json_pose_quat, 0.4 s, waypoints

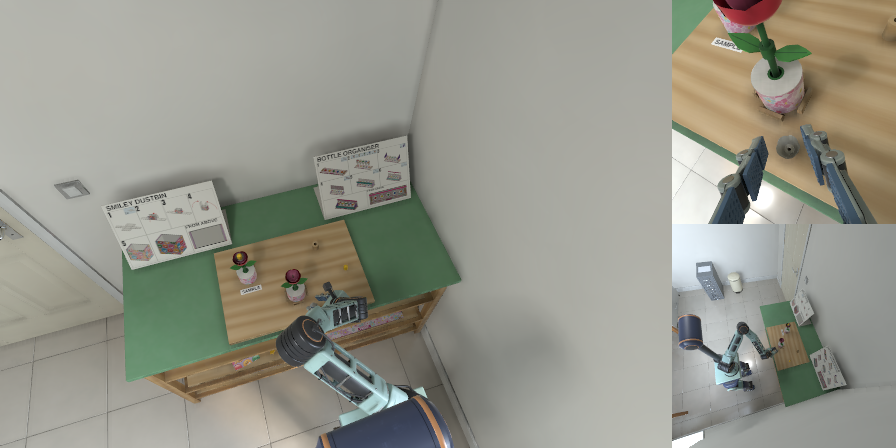R 502 125 89, 48 38 -79, 62 -79 0, 44. Camera -36 221 1522, 51 -16 -85, -30 -95 0
{"arm": {"position": [0.502, 0.125, 0.089], "rotation": [0.107, -0.894, -0.308, -0.308], "gripper": 0.044}}

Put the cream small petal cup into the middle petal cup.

{"arm": {"position": [0.510, 0.130, 0.060], "rotation": [0.108, -0.892, -0.313, -0.307]}}
